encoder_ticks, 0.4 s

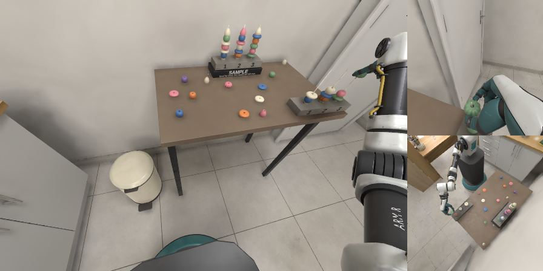R joints 67 58 69 22 -81 71, 565 -727 162, 60 3 -80, 6 -100 0, 18, tips 15 23 125, 15 69 125, 6 45 63, -10 43 56, -22 42 51. Torso joints 138. Base. Head -14 37. Camera 207 -26 409, 59 -19 -79, -24 -97 6
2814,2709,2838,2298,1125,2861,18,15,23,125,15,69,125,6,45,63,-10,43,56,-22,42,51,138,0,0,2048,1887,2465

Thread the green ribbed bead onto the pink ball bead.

2642,2756,2885,2369,1214,2962,3,16,35,121,16,58,123,6,45,62,-10,43,56,-21,42,51,139,0,0,2048,1887,2465
